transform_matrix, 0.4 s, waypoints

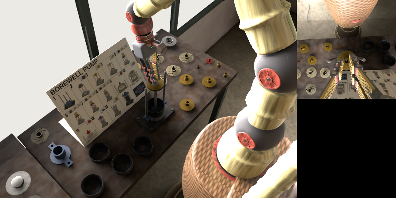R 440 -111 266, -26 4 -96, 16 99 0, 18. Base. Camera 82 470 1060, 33 -49 -81, -84 -55 -1
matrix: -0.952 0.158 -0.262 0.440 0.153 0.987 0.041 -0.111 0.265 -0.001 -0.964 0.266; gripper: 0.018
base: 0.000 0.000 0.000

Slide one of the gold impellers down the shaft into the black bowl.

matrix: -0.953 0.158 -0.259 0.440 0.155 0.987 0.034 -0.113 0.262 -0.007 -0.965 0.146; gripper: 0.000
